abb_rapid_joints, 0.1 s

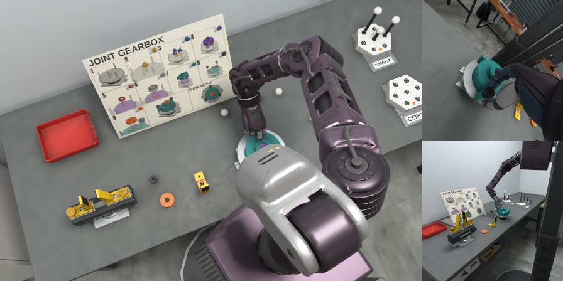R joints 67 32 -129 63 -58 66 27, 360 -234 105, 0 1 -100, -99 16 0, 31, tips 12 18 105, 20 61 106, 5 61 105, -9 34 56, -18 33 50. Torso joints 927. Base. Camera 73 91 1207, 28 -16 -95, -52 -86 0
MoveAbsJ [67.0,31.9,-129.1,63.4,-57.9,65.9,27.2], vmax, fine, tool0;
g_MoveTo 30.6;
Set_thumb [12.4,17.9,105.0];
Set_index [20.2,61.0,105.7];
Set_middle [5.1,61.1,105.2];
Set_ring [-8.7,34.0,55.6];
Set_little [-18.3,32.9,49.7];
Set_torso [926.6];
Set_base [0.0,0.0,0.0];

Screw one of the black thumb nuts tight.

MoveAbsJ [69.8,26.2,-134.7,68.8,-72.3,68.5,17.2], vmax, fine, tool0;
g_MoveTo 30.9;
Set_thumb [12.5,18.0,105.0];
Set_index [19.8,61.3,105.7];
Set_middle [5.1,61.0,105.2];
Set_little [-18.1,33.0,49.4];
Set_base [0.1,0.0,0.0];
